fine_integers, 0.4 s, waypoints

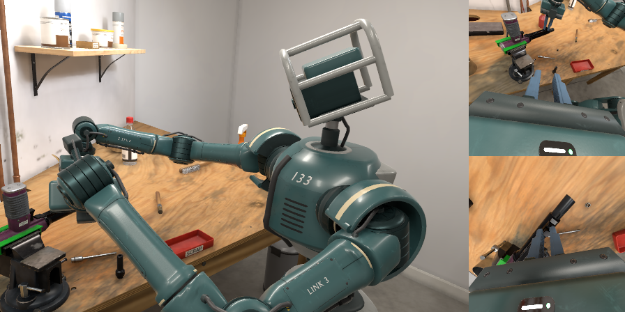R 583 -420 169, 13 -4 -99, -97 -20 -12, 13. L 538 -12 320, 5 -84 -54, -100 -5 -1, 24. Base. Camera 499 706 636, -32 -90 -28, -95 31 8
58315,-42001,16934,-23852,19589,-1884,1288,53775,-1221,31996,16632,-15884,9154,2437,0,0,0

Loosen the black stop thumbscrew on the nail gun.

58446,-42125,17029,-30582,7314,-2375,633,53791,-1227,31990,16638,-15892,9152,2437,-23,-10,-4
